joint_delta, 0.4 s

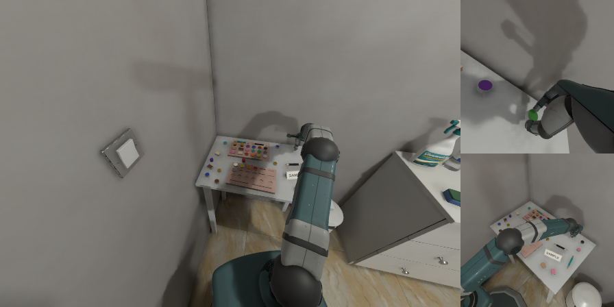R joints 32 56 61 26 0, 706 -380 37, 1 0 -100, 85 -53 0, 11, tips 15 28 124, 15 64 125, 6 43 70. Torso joints 530. Base. Camera 22 159 687, 72 -11 -68, -15 -99 0

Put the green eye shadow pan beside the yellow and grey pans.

R456381691430496489t500510498i501491497m500500496 B500500500
